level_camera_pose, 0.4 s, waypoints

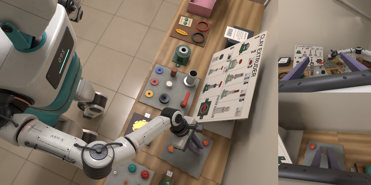R 255 957 165, 53 79 -31, -51 0 -86, 21. L -80 621 709, 68 7 -73, -67 -33 -66, 128. Base. Camera 1011, 0 91 41, 100 -1 0
R564739291553579469449500414021 L480655427568507427433467434128 B500500500

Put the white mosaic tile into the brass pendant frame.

R549737298561579495492500400016
